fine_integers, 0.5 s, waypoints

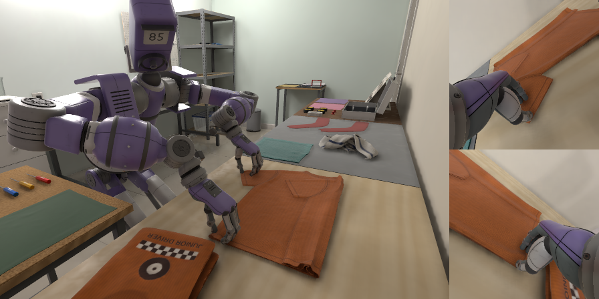R 563 -261 15, 0 -1 -100, 100 0 0, 25, tips 15 27 124, 21 67 125, 4 67 125, -13 68 121. L 471 82 16, 0 0 -100, -100 0 0, 26, tips 15 -26 124, 21 -67 125, 4 -67 125, -12 -68 122. Base. Camera 839 -703 418, -48 81 -34, 87 50 -2
56343,-26057,1544,22137,22190,-14,2515,1521,2661,12395,2126,6668,12500,385,6683,12486,-1273,6808,12139,47086,8155,1584,-22183,22222,-54,2613,1511,-2597,12421,2095,-6699,12520,382,-6720,12532,-1245,-6763,12174,0,0,0

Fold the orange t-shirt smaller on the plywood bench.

56918,-26030,1137,22165,22232,-76,1236,1525,3254,12401,2110,5918,12501,386,6035,12475,-1273,5835,12142,47609,8150,1298,-22189,22238,-10,1002,1490,-3254,12432,2092,-5775,12530,382,-5730,12529,-1245,-5692,12179,0,7,0
